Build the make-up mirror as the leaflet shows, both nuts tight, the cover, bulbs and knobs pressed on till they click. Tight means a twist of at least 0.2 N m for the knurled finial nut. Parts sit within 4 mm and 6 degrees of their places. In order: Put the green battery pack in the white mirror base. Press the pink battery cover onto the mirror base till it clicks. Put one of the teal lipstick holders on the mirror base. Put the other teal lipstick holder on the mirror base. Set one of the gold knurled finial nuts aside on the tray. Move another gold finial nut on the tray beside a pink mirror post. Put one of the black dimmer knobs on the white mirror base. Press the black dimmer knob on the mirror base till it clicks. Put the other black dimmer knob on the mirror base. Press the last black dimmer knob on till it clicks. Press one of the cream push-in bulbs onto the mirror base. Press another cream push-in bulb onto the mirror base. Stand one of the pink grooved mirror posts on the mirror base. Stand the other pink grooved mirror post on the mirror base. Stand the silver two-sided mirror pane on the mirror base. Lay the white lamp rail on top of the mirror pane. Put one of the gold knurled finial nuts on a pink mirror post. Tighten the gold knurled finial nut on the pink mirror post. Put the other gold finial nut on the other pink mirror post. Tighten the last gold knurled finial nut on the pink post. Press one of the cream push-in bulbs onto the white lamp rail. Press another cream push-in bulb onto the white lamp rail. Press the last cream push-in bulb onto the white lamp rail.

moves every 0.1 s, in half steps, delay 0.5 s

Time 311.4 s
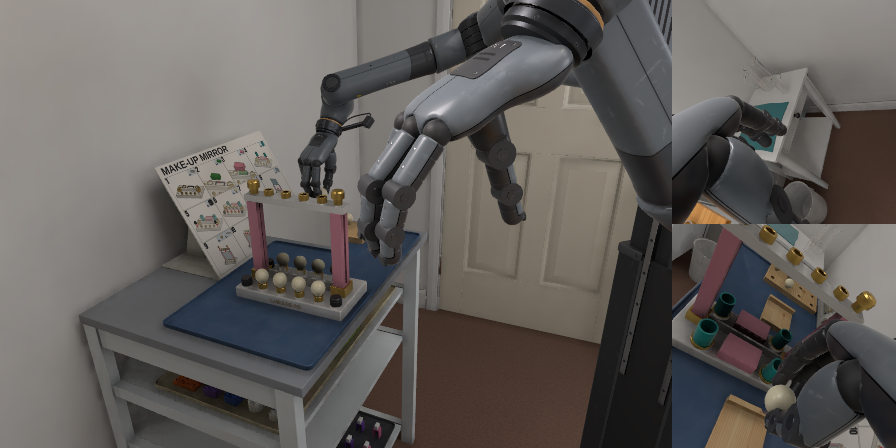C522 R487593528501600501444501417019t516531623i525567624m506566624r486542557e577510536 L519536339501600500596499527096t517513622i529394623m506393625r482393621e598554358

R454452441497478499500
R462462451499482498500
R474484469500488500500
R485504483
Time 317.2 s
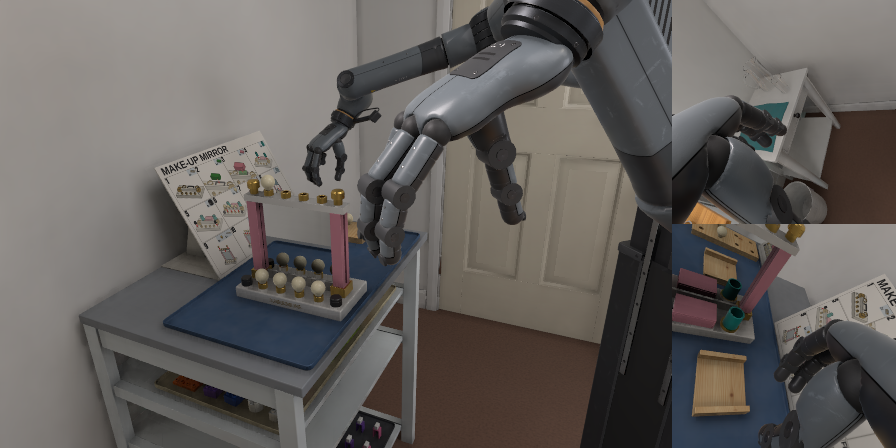C522 R493595554501600499412501452042t517517623i526576625m506576625r487540567e585508537 L519536339501600500596499527096t517513622i529394623m506393625r482393621e598554358

R502546503
R501530502502500499500
R500514500
hold
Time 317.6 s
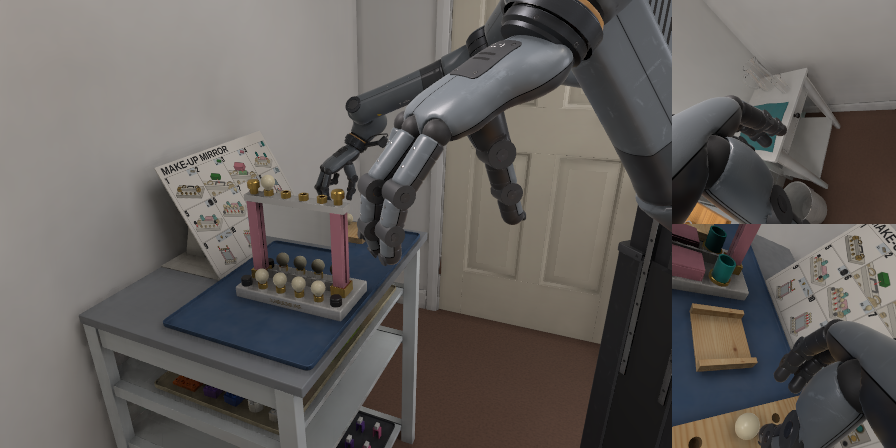C522 R499612564501600499406500466042t517517623i526576625m506576625r487540567e583518532 L519536340501600500596499527096t517513622i529394623m506393625r482393621e598554358

hold
hold
R502508499
R502518499
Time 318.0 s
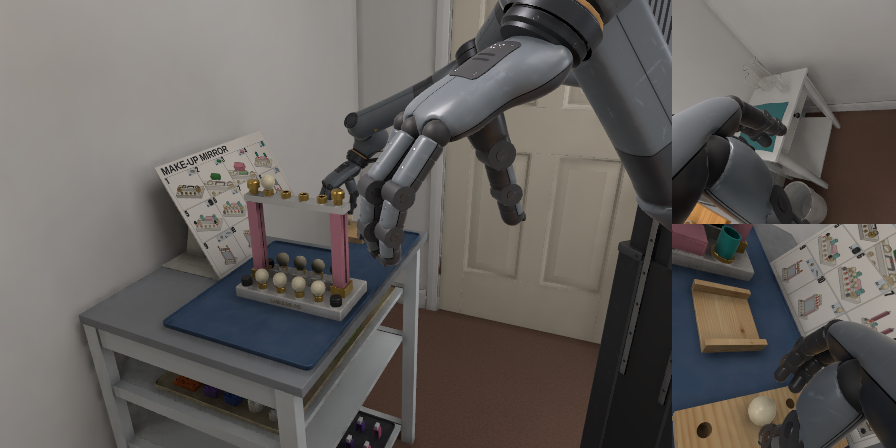C522 R499622565501600500405501468042t517517623i526576625m506576625r487540567e576524528 L519536339501600500596499527096t517513622i529394623m506393625r482393621e598554358

R499528498
R499532498t500502500i500497500m500496500
R500528500t500508500i499492500m500491500
R500520500t500512500i499488500m500487500
